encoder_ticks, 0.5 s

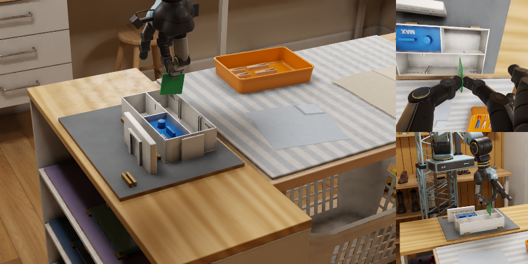R joints 29 48 29 85 -21 49 -71, 834 -118 159, 8 9 -99, 26 96 11, 0, tips 0 -11 174, 30 95 177, 0 8 177, -30 103 173. Torso joints 571. Camera -104 -1151 755, 62 62 -48, 72 -70 2
2383,2598,2383,3013,1807,2603,1246,0,0,-11,174,30,95,177,0,8,177,-30,103,173,571

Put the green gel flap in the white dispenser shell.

2383,2601,2382,3016,1804,2594,1245,0,0,14,162,30,95,177,0,-29,153,-30,109,170,571
